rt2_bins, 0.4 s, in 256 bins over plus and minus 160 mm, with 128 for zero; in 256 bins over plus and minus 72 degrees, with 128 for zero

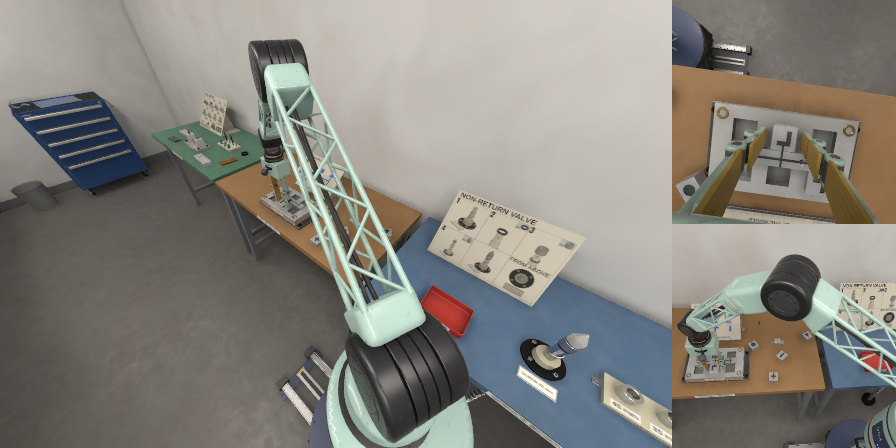R 897 -387 82, 0 0 -100, 100 0 0, 68. Camera 36 148 819, 49 -54 -69, -74 -67 0

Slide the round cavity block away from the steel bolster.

0 82 90 151 129 128 105 156
